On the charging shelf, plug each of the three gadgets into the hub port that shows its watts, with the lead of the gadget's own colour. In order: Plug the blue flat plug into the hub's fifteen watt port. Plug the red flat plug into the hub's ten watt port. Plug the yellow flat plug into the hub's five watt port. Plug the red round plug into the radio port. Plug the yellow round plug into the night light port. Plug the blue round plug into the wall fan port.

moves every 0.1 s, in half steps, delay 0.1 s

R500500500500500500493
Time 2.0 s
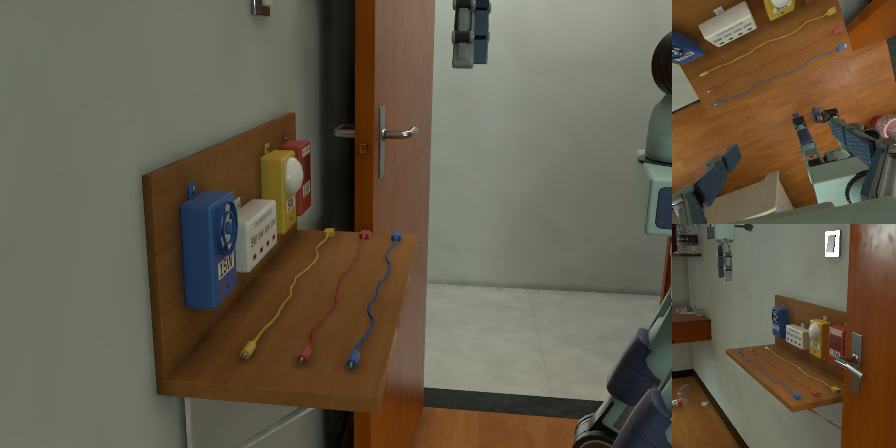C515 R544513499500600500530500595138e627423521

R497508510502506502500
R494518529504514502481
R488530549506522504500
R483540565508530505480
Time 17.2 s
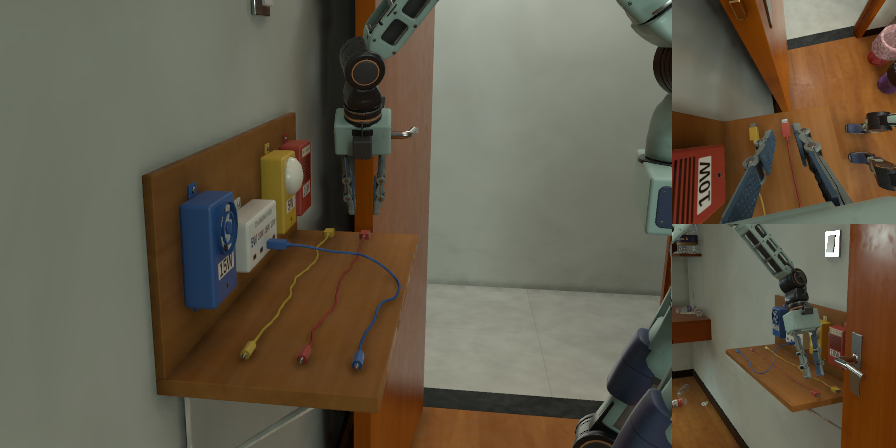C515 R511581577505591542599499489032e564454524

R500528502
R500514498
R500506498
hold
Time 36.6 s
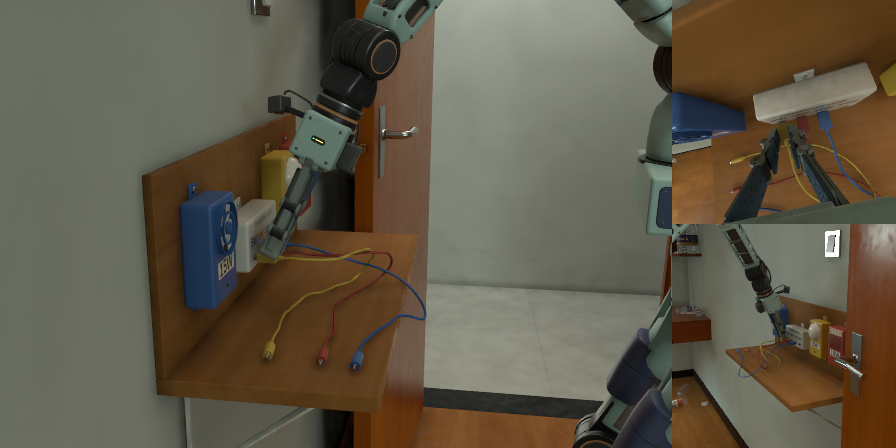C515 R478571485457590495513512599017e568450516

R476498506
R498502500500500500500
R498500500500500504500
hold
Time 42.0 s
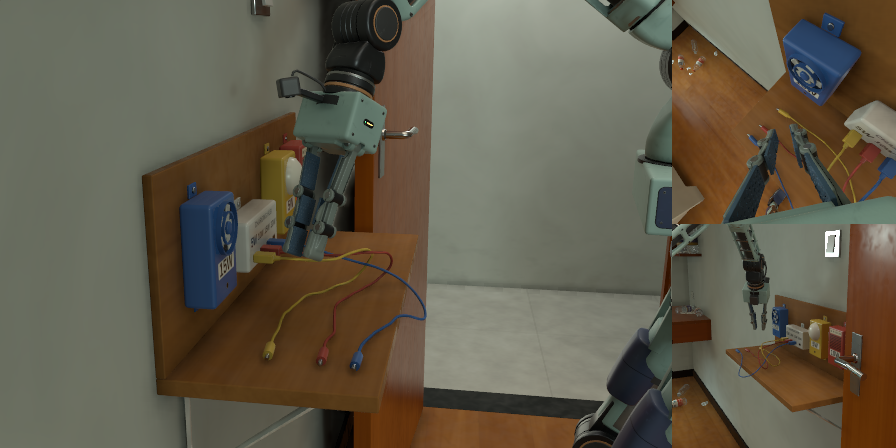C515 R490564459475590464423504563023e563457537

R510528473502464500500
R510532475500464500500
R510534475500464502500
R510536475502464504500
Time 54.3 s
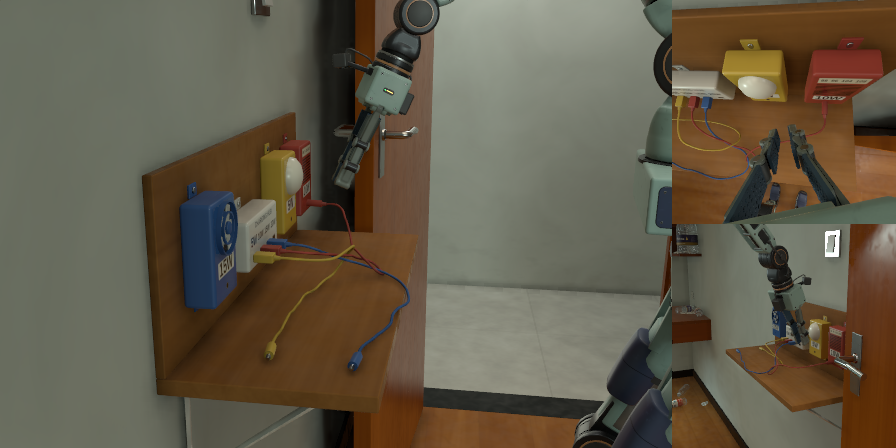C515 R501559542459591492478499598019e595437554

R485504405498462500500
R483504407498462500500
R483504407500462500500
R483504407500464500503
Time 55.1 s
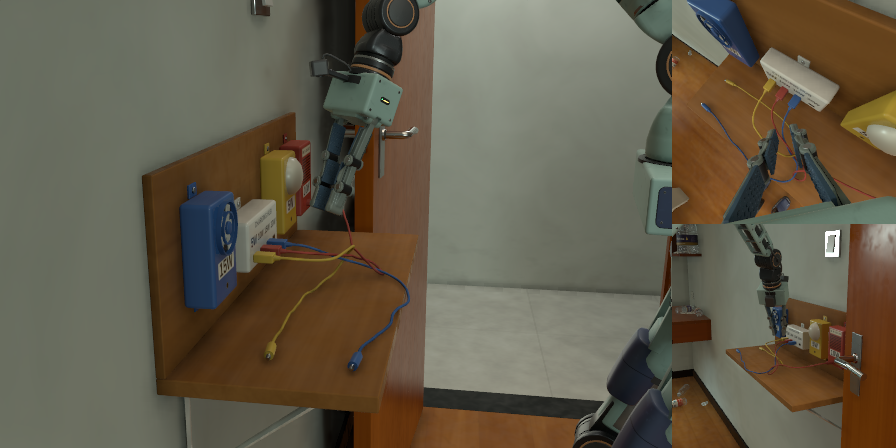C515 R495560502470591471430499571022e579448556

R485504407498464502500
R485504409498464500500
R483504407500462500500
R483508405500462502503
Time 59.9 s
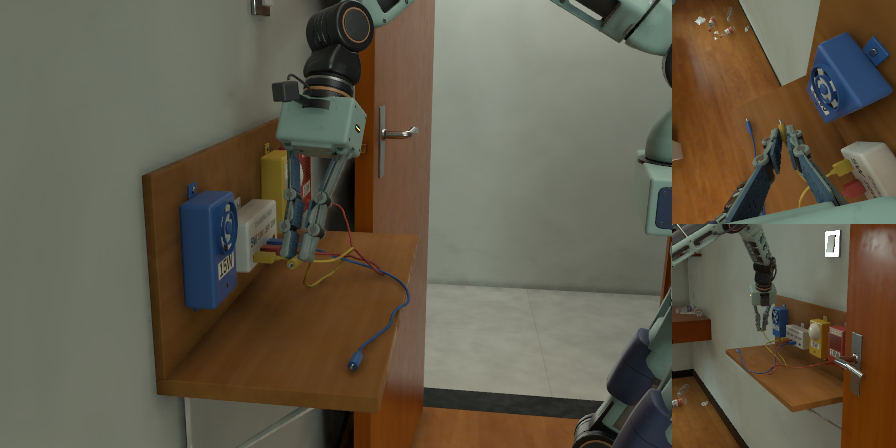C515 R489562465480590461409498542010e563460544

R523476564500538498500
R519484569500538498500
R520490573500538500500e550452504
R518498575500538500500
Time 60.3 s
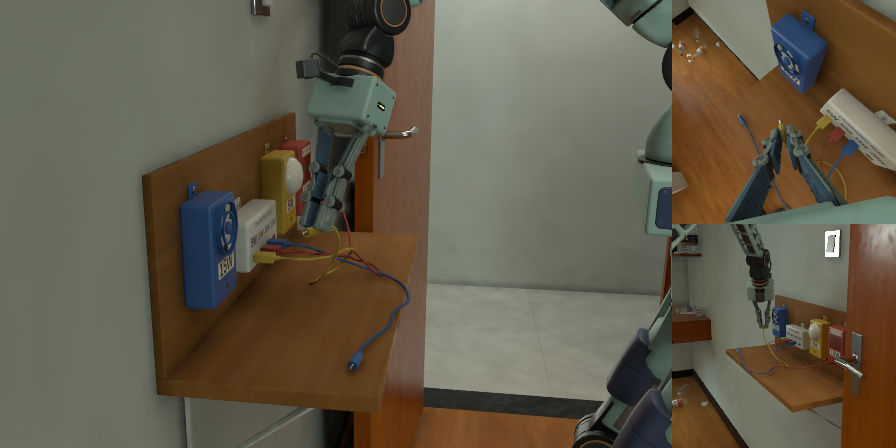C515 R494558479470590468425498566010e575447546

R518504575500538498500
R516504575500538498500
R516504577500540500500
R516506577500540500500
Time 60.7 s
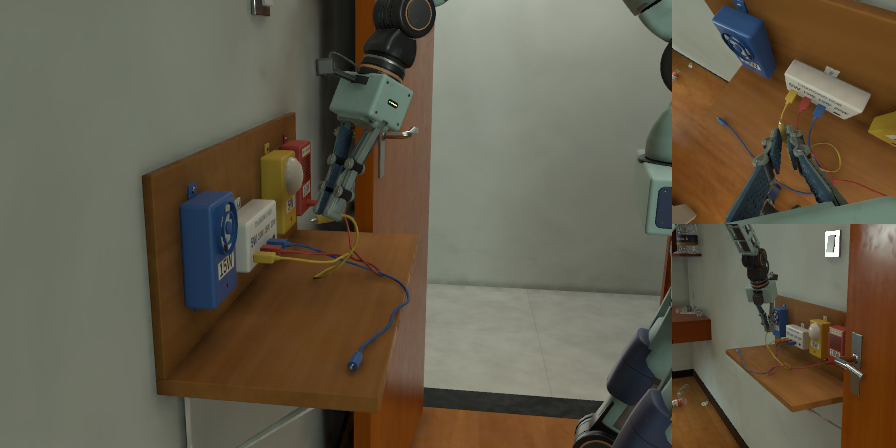C515 R497559496462590477447500585010e584440543

R514508575500538500500
R510510575500538498500
R508512574500538498500
R504514574502538500500
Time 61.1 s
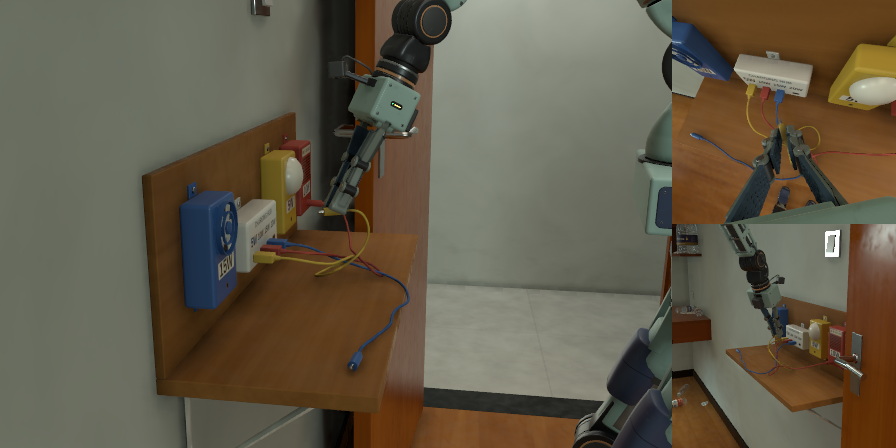C515 R500562512458590488474501597010e589436539

R499518570502538500500
R491524569500540500500
R481528566500538500500
R472530558500534500500
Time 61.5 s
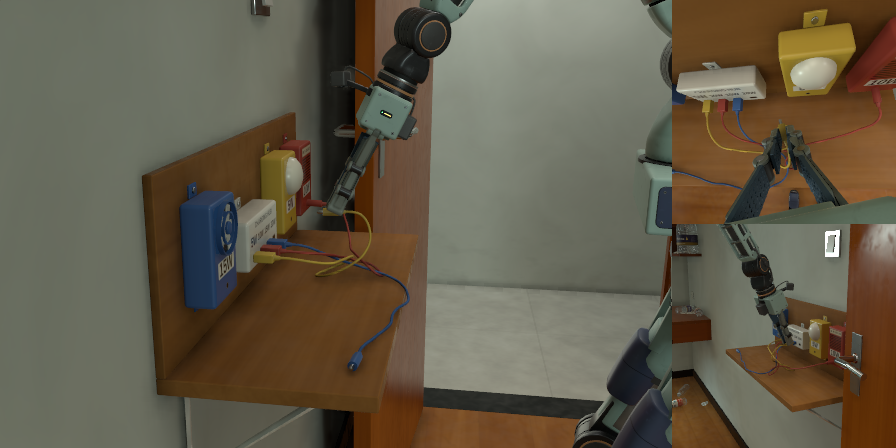C515 R498567527456590500502501600010e586437532

R466530551502530500500
R468524533502518500500
R473514512
R484504503
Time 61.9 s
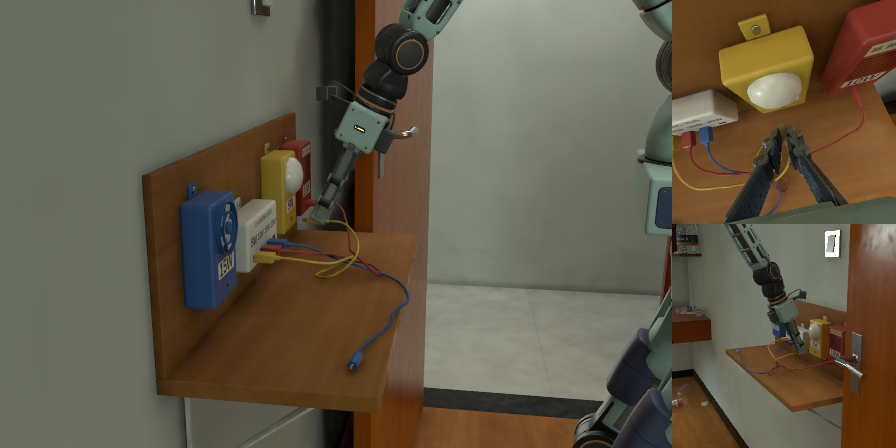C515 R491572535457590507517500599010e578441529

R492502501
hold
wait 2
R498500502
R496500506
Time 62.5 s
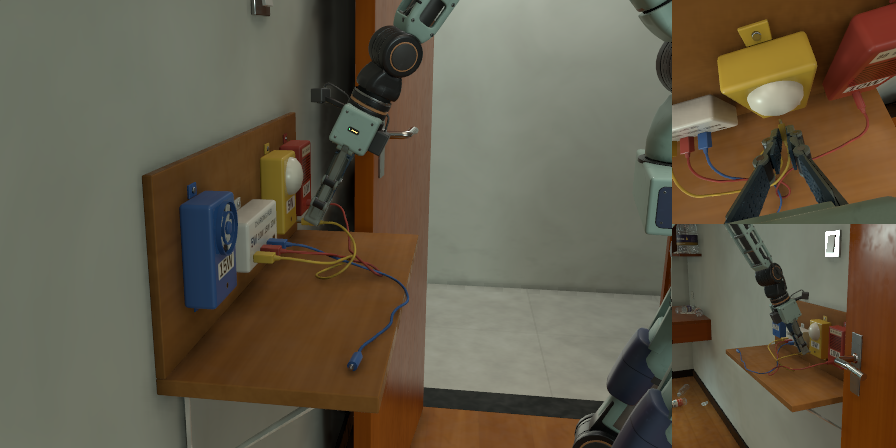C515 R490572535457590507516500599010e577442530

R497498508
R497498510
R495498508
R492500507
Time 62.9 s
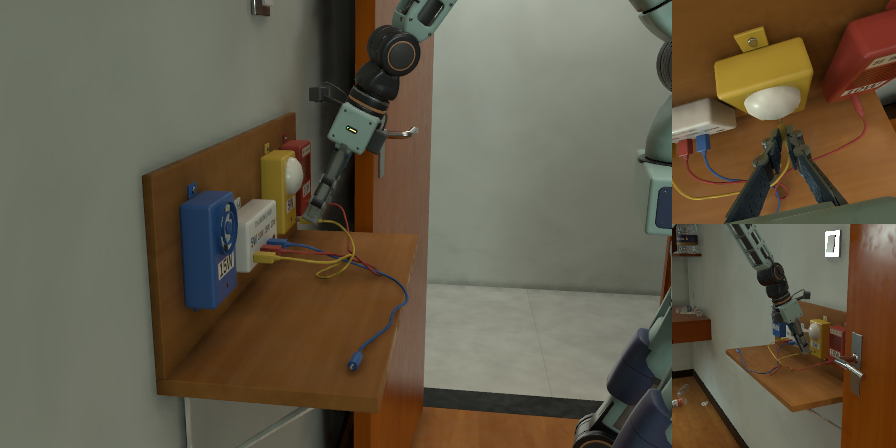C515 R489572537457590507516500599010e577442531

R490500503
R488500501
R488500501
R488500501500500502500
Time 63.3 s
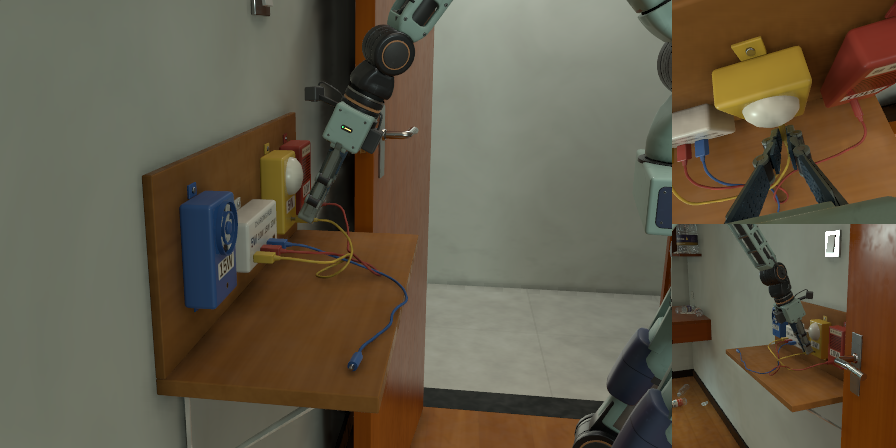C515 R487572537457590507516500599011e576443532

R484500503
R482498503
R478498504
R474498504
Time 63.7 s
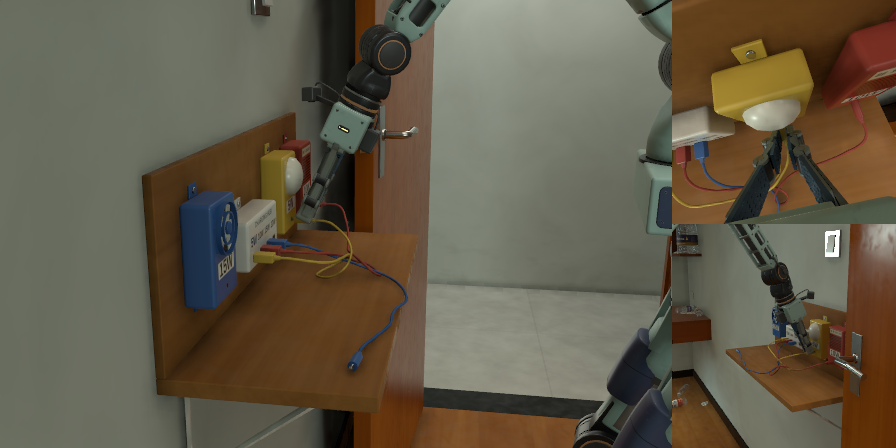C515 R487572537458591507516500599010e575444533

R472498504
R468496506
R466496507
R498502500500500500500
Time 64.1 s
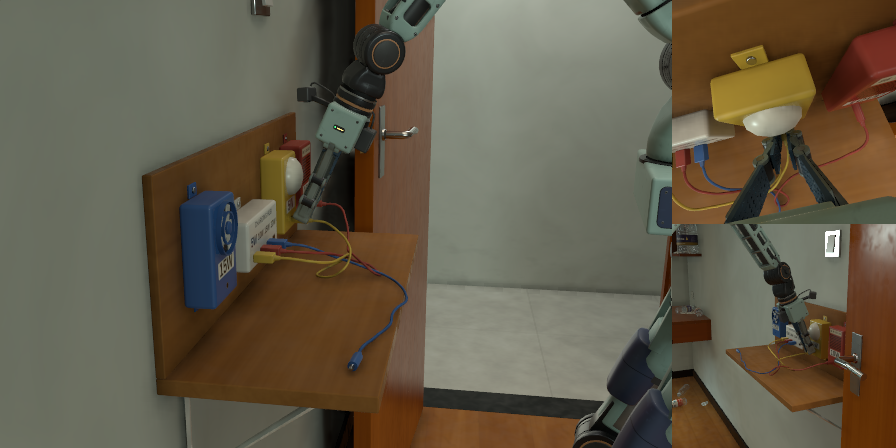C515 R485572538460591507517500599010e574445534

R498500500500500504500
hold
hold
hold
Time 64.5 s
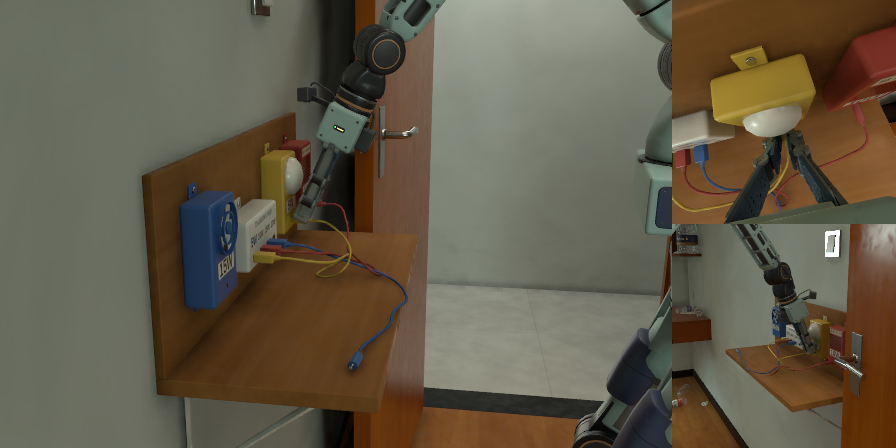C515 R485572538458591507517500599010e575444533

R496500500500500502500
R496498500
R500498500500500504500
R502498500
hold
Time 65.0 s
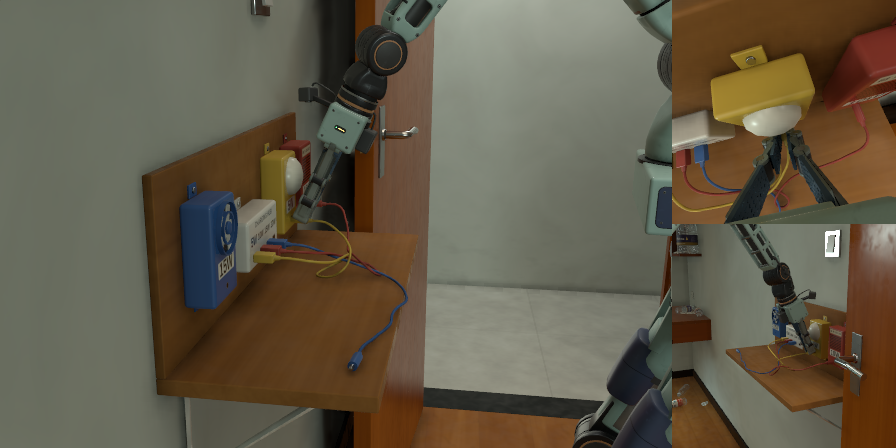C515 R485572538457590507517501599010e575444533

hold
R502498500500500500510
R502498500500500500506
hold
hold
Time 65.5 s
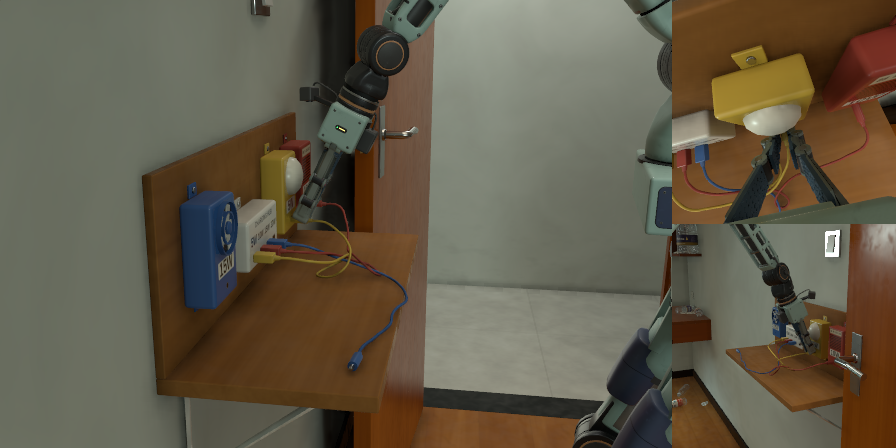C515 R486572538457590507517501599017e576444533

R502494500
R508478497
R517462489500496500500
R530454470500486500500
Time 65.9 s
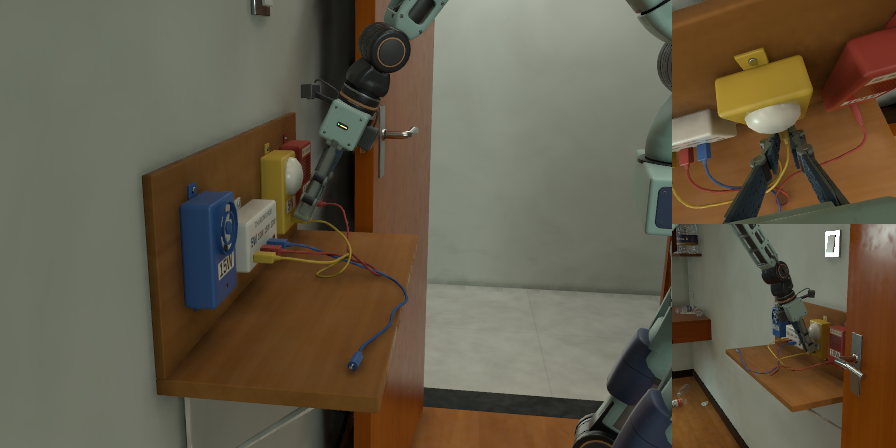C515 R487569537457590507516500599017e579441533

R536456449500476500503
R537466433502468500500
R534478421502462498500
R530486415500462498500
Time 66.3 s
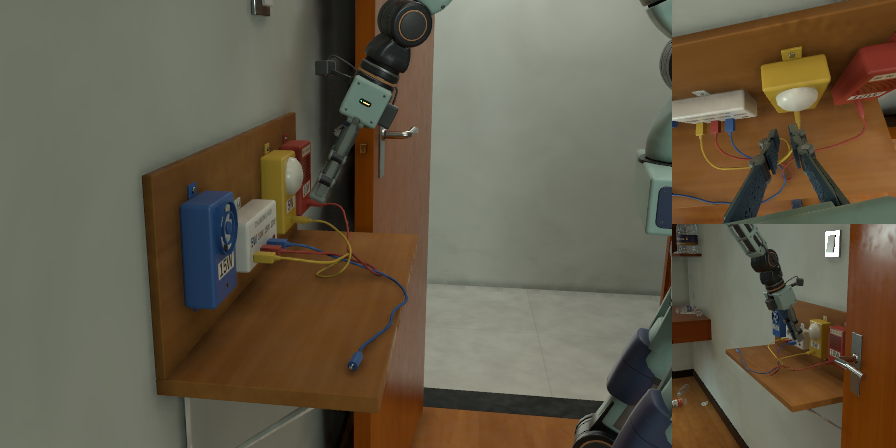C515 R494560525456590499497499600020e589435534

R524494416498462498500
R519500412500460500500
R515504413500462500500
R513506411500462498503
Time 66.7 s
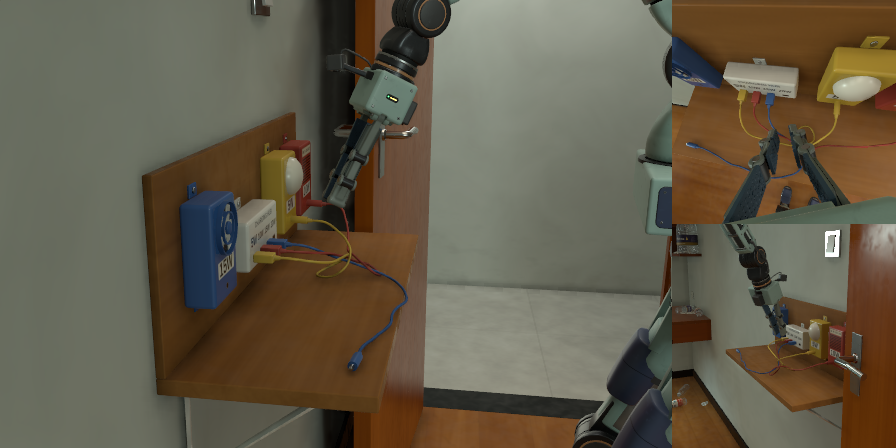C515 R500559507458590487468499595020e589435536

R511506413500462498500
R511506413500462498500
R513506413498462500500
R513506413498462500500
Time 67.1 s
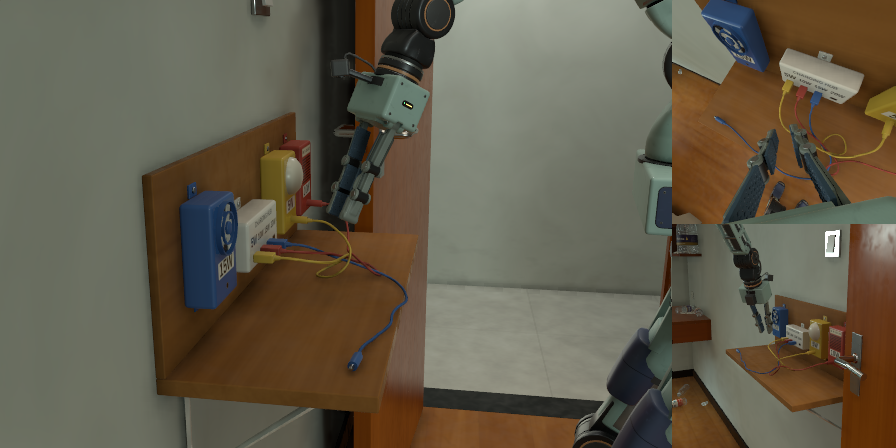C515 R503560488464590477443499582023e584438537

R513506413500462500500
R513506411500462498500
R513510411500462498503
R510518415500460500500
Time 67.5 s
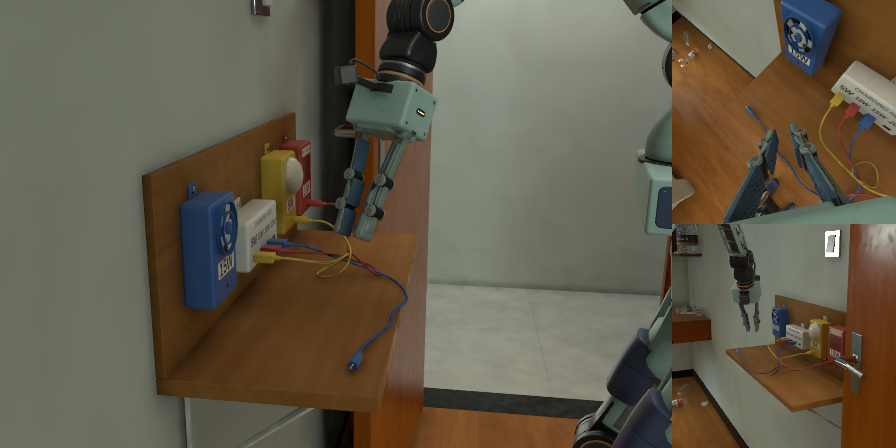C515 R506561469473591468422499563023e576444536

R506532417500460500500e442554496
R500550424500462500500e433568493
R497566432498466500500e431576485
R496578442498468500500
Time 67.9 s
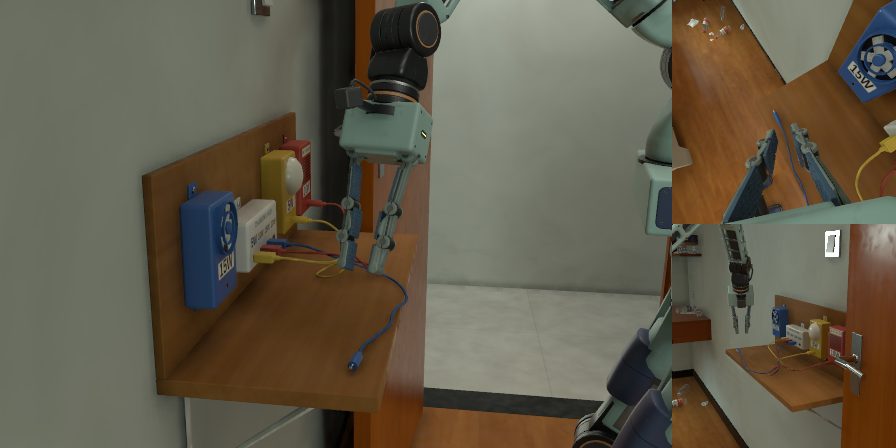C515 R507570451484591462407499538026e562458534

R495574458500476500500
R496558480500488500500
R498534494
R500516500
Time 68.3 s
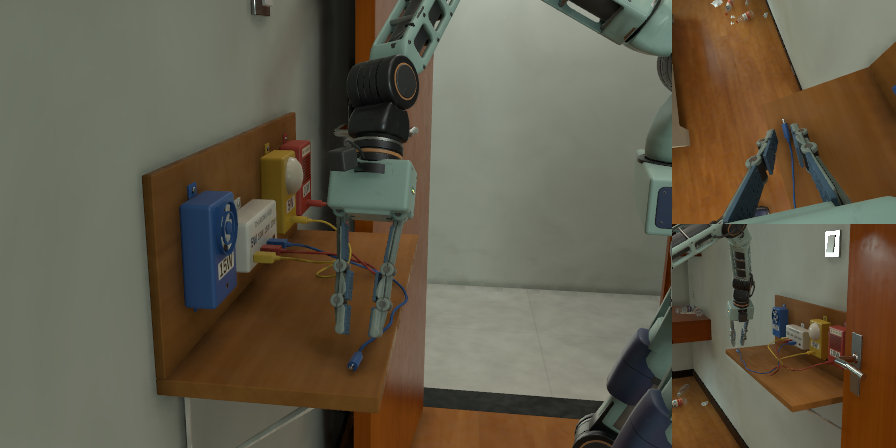C515 R506584444490591460403500524026e554469531

R500506502
R500502502
hold
hold
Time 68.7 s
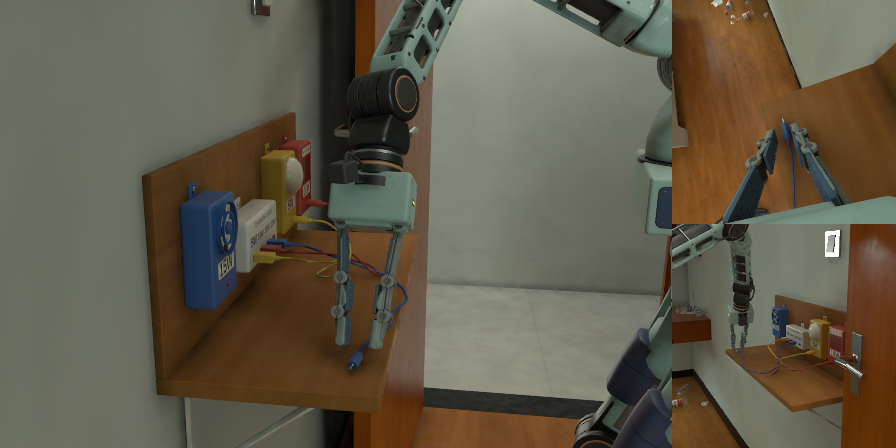C515 R506585444490591459403500524026e554469531

R498506500
R496512500498500498500
R496518498
R498520500
R500516500
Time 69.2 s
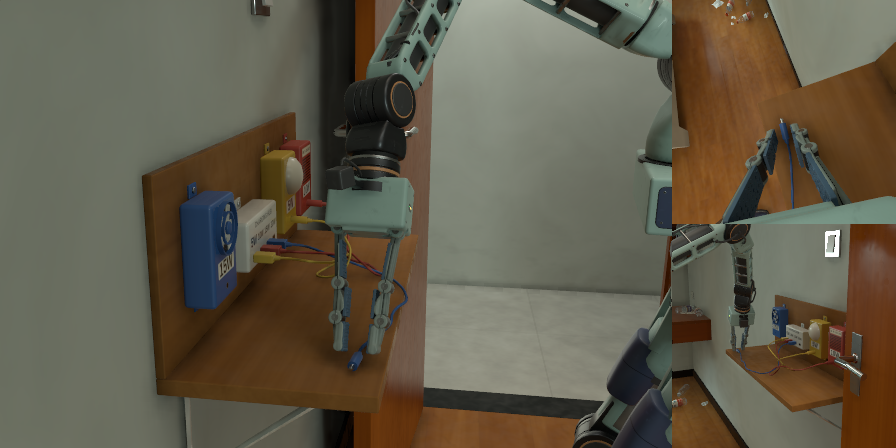C515 R505588444490590458403501524026e553472531

R500508500
hold
hold
R500502500500500500490
R500502500500500500490
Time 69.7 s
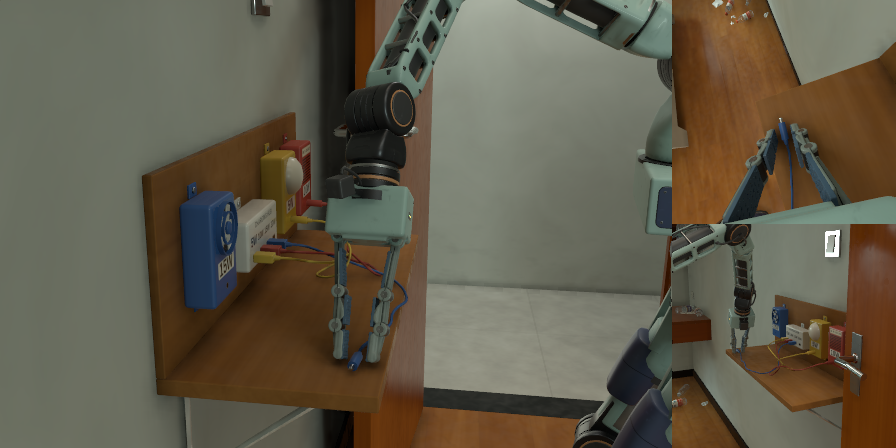C515 R505589444490590458403501524025e552472531

R500502500500500500490
R500502498500500500481
hold
hold
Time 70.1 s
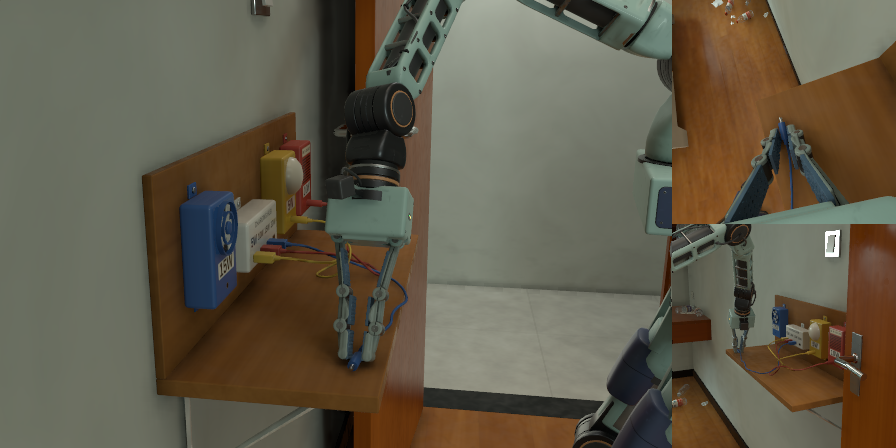C515 R505589444490590458403501524011e552473531

hold
hold
R500500500
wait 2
R500482500
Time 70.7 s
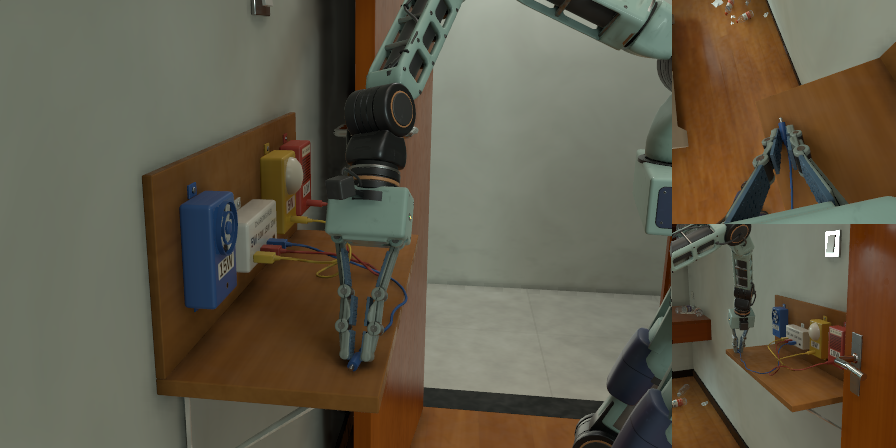C515 R505589444490590458403501524010e552473531

R500462500500504500500
R500446502500514500500
R502442502500526500500
R502446502500534500500
